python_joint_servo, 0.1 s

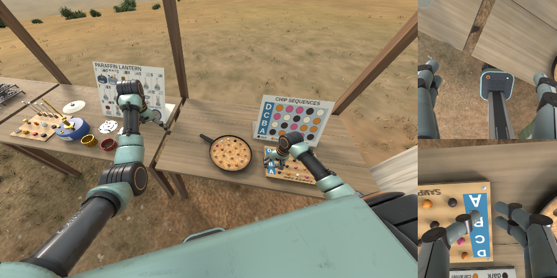R joints -7 41 98 41 -89 -60, 391 -440 86, 0 0 -100, 41 91 0, 19, tips 0 -18 146, 12 17 147, -12 17 146. L joints 49 -10 65 -7 -114 95, 628 150 267, 0 0 -100, 0 -100 0, 126, tips 0 75 145, 12 -74 147, -12 -74 147. Torso joints 859. Base. Camera 127 -20 793, 59 -14 -79, -23 -97 0
right.servo_j([-0.116, 0.724, 1.718, 0.717, -1.561, -1.054])
right.gripper.move(0.019)
right.move_thumb(0.000, -0.018, 0.146)
right.move_index(0.012, 0.017, 0.147)
right.move_middle(-0.012, 0.017, 0.146)
left.servo_j([0.848, -0.180, 1.134, -0.130, -1.987, 1.654])
left.gripper.move(0.126)
left.move_thumb(0.000, 0.075, 0.145)
left.move_index(0.012, -0.074, 0.147)
left.move_middle(-0.012, -0.074, 0.147)
torso.move(0.859)
base.move(0.000, 0.000, 0.000)

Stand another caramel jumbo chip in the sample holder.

right.servo_j([-0.020, 0.520, 1.732, 0.524, -1.687, -1.071])
right.move_thumb(0.000, -0.019, 0.146)
right.move_index(0.012, 0.018, 0.147)
right.move_middle(-0.012, 0.018, 0.147)
